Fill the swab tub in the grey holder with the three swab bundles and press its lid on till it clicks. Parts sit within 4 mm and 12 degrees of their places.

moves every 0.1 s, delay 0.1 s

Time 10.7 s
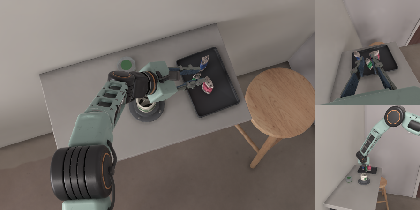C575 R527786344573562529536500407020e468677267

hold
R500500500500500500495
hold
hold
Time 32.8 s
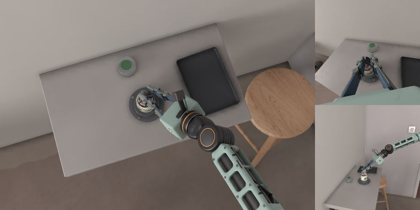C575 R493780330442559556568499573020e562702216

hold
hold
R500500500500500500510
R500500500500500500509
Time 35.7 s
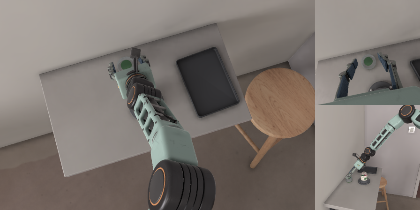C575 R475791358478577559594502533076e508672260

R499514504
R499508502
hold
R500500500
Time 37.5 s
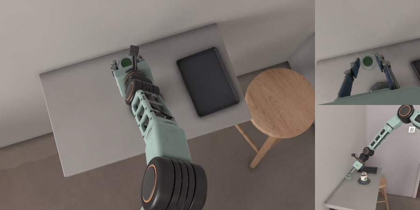C575 R475788357479578558594501533055e507667257

R515467470500500499500
R518475465
R520483462
R520491462
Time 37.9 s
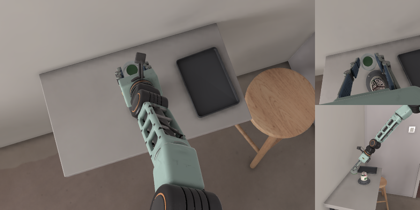C575 R482775343480578559595500532055e513654243

R518497465
R513503475
R508507484
R503506493
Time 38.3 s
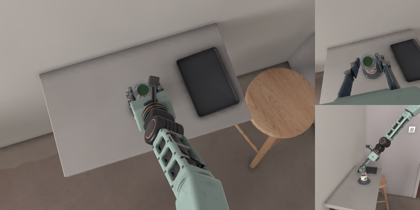C575 R489773331480578559595500533055e520651236

R501503497
R500501499499500500500
R500500500
hold
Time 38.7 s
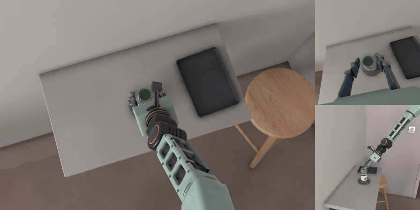C575 R489775329480579558594500533055e521652235

R500501500
R500506501
R500511501
R500513500
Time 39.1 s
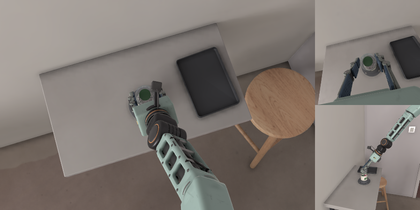C575 R490776329480579558595500533055e521653236

R499513500
R500513500
R500512500
R500507500
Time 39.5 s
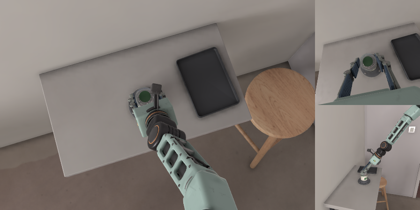C575 R489783329480579558594500533056e523658240

hold
hold
hold
R500501500500500500510
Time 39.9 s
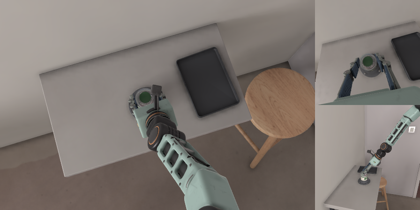C575 R489784329480579558595500533057e524658240

R500501500500500500508
hold
hold
R500499500
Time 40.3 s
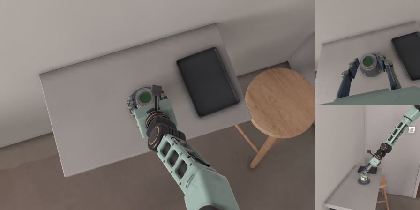C575 R489784329480579558595500533065e524658240

hold
hold
hold
R501494500
R501487499
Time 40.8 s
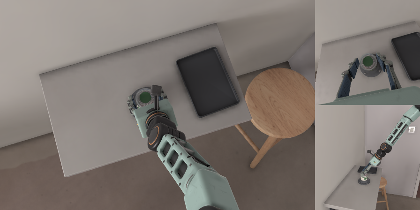C575 R489784329480579558595500533065e524658240

R501485498
R501487498
R500493499
hold
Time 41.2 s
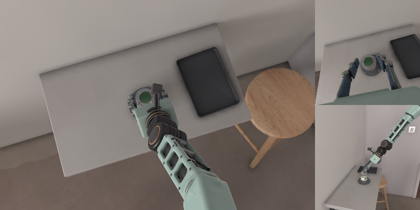C575 R490778328480579558595500533065e522654236

hold
R500501500500500500463
hold
hold
hold
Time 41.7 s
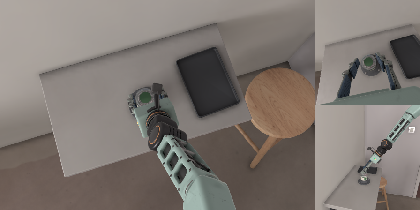C575 R490778328480579558595500533059e522654236

hold
hold
hold
hold
R500503501
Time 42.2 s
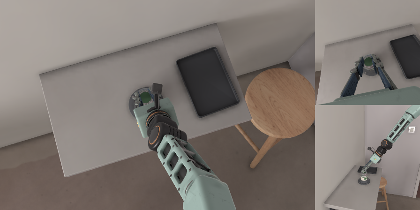C575 R490778328480579558595500533028e522654236

R500505501
R500507501
R500507501
R500508500
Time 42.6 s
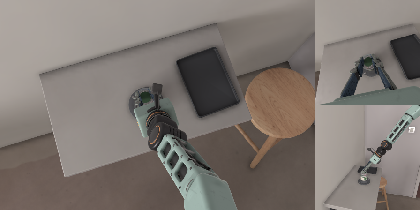C575 R490779329480579559595500533028e523655237

R499511500
hold
hold
hold
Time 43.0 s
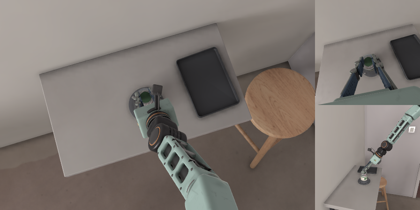C575 R490780329480578559595500533028e524656238

R500502499499500500540
R500493498499500500540
R501480496499500500540
R502469493500500500539
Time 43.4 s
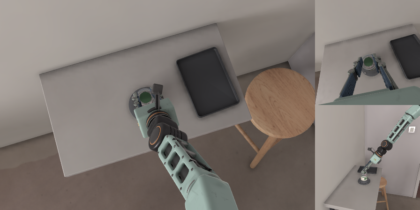C575 R490776328480579558595500533050e522652234

R503466492
R503467492
R502474493
R502481495
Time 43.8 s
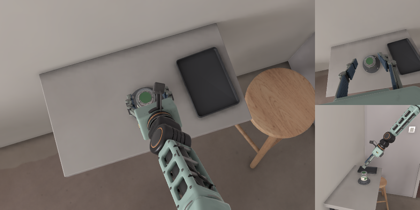C575 R491763325480579559595500533076e520645226

R501490498
hold
hold
hold
